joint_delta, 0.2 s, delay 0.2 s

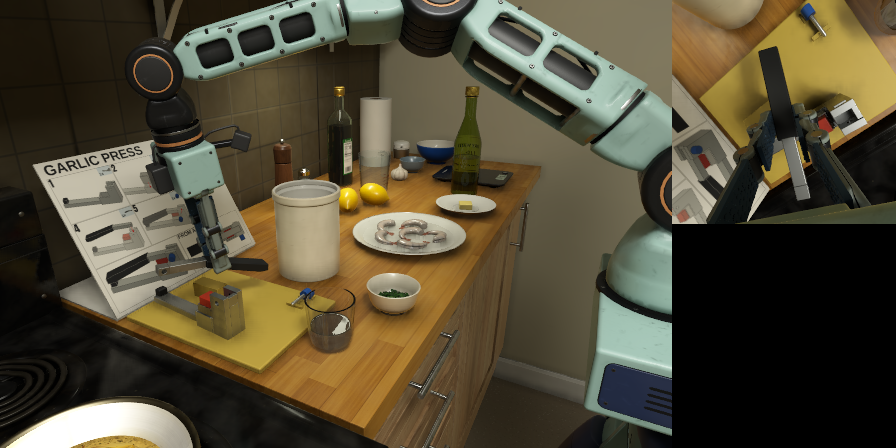R joints 0 54 42 62 -43 82 -26, 619 165 105, -1 -20 -98, -91 41 -7, 23. Torso joints 393. Base. Camera 132 638 401, 46 -81 -36, -87 -49 -2

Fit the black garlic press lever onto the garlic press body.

R546473557595431414308492 T501
